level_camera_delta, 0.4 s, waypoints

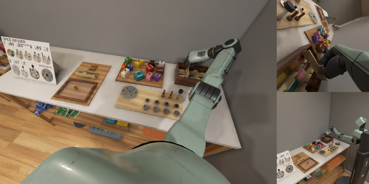R 377 498 650, 5 86 50, -98 -4 17, 0, tips 20 46 148, 31 64 150, 8 63 150, -13 43 78. Base. Head 35 52. Camera 624, 0 78 62, 100 0 0

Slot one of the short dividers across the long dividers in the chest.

R496502500500495500500t503526489i497488495m499487493r500500499 B500500500 E499500
